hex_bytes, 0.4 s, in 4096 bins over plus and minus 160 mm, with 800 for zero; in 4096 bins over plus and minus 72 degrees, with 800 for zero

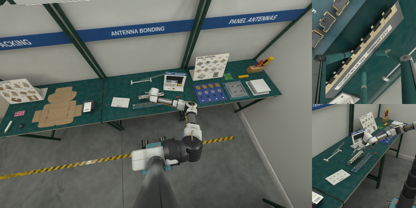R -67 1128 644, -17 89 42, -33 -45 83, 71, tips 0 -40 199, 37 21 200, -38 22 200. Base. Camera 1161, 0 91 41, 100 0 0

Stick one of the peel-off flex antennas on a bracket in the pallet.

7E289784B8008008009718007DD7FF800800800800800800800800800
